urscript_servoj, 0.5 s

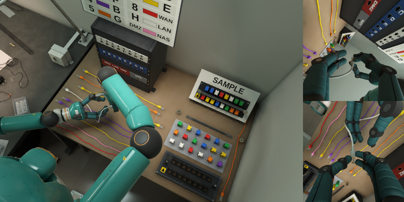R joints 104 40 -91 83 103 -77 15, 506 -68 174, 0 0 -100, 69 72 0, 7, tips 0 -13 145, 12 12 146, -12 11 146. L joints 28 33 -45 110 -22 -14 -91, 492 -18 148, 71 -70 -1, 37 37 85, 33, tips 0 26 145, 12 -24 146, -12 -24 146. Torso joints 481. Base. Camera 159 -394 1171, 40 17 -90, 46 -89 3
servoj([1.8128, 0.7046, -1.5916, 1.4415, 1.8018, -1.3423, 0.2610]) # right
rq_move(241) # right
set_thumb([0.000, -0.013, 0.145]) # right
set_index([0.012, 0.012, 0.146]) # right
set_middle([-0.012, 0.011, 0.146]) # right
servoj([0.4881, 0.5710, -0.7835, 1.9121, -0.3768, -0.2483, -1.5887]) # left
rq_move(187) # left
set_thumb([0.000, 0.026, 0.145]) # left
set_index([0.012, -0.024, 0.146]) # left
set_middle([-0.012, -0.024, 0.146]) # left
set_torso([0.481])
set_base([0.000, 0.000, 0.0000])

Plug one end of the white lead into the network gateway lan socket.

rq_move(255) # right
set_thumb([0.000, -0.003, 0.141]) # right
set_index([0.012, 0.005, 0.144]) # right
set_middle([-0.012, 0.005, 0.144]) # right
servoj([0.4886, 0.5714, -0.7836, 1.9126, -0.3754, -0.2500, -1.5877]) # left
rq_move(171) # left
set_thumb([0.000, 0.030, 0.146]) # left
set_index([0.012, -0.029, 0.147]) # left
set_middle([-0.012, -0.029, 0.147]) # left
